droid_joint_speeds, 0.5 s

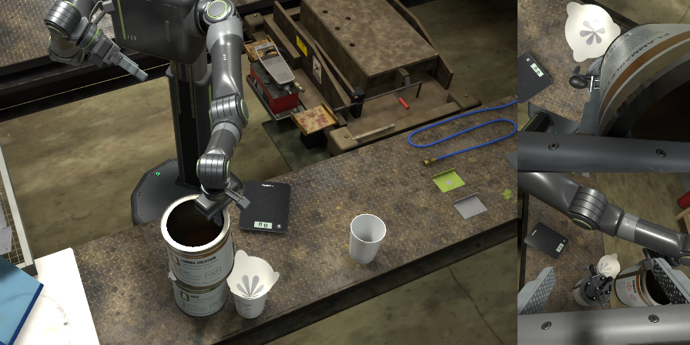R joints 99 -6 53 71 -108 108, 535 184 769, -19 72 -67, 65 60 46, 110. L joints 72 36 36 18 -114 51, 681 458 472, -5 4 -100, 91 -41 -6, 7. Torso joints 852. Camera 1581 859 1820, -61 -21 -76, -34 94 2

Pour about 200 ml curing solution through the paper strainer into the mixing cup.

[0.00, 0.00, 0.00, 0.00, 0.00, 0.00, 0.00, -0.18, 0.30, 0.01, -0.07, -0.04, -0.62, 0.99, 0.000]
